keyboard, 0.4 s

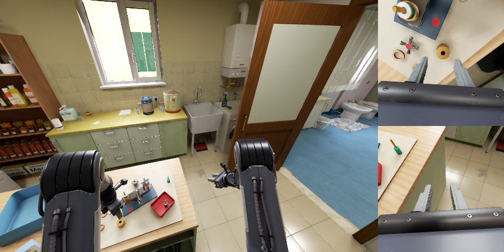R 143 682 523, -51 64 57, 75 0 67, 34. L -369 706 332, 0 100 0, 83 0 -56, 49. Base. Camera 822, 0 50 86, 100 0 0

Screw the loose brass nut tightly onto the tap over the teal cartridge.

L> d1 f42 s7
